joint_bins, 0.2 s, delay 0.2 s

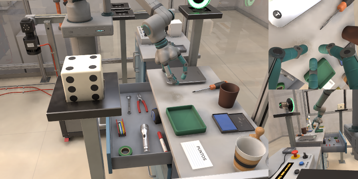R joints -38 54 13 52 19 36 -5, 675 508 234, 22 43 -88, 81 42 41, 31, tips 0 -26 179, 22 13 179, -22 13 179. Camera 1642 194 836, -83 9 -55, 11 99 -1

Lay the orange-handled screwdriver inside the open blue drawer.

117 150 119 107 112 131 170 43 128 128 128 128 128 128 128 128 128
